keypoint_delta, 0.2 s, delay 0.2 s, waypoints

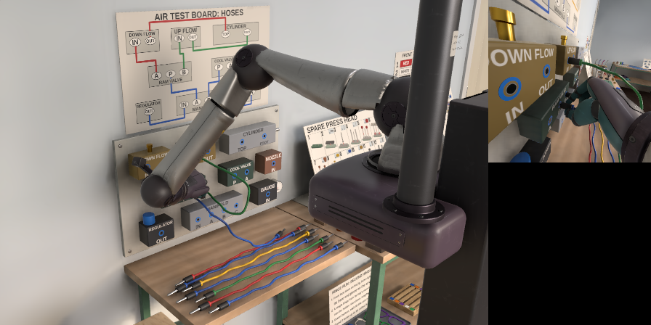R -153 554 1242, -13 74 66, 69 -41 59, 0, tips 11 38 123, 15 61 126, 7 45 63, -10 42 56, -22 42 51. Base. Camera 1604, 0 35 94, 100 0 0

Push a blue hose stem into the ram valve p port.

R494501508494501497500497502t510533483i508460477m500500500r500501500l501499501 B500500500
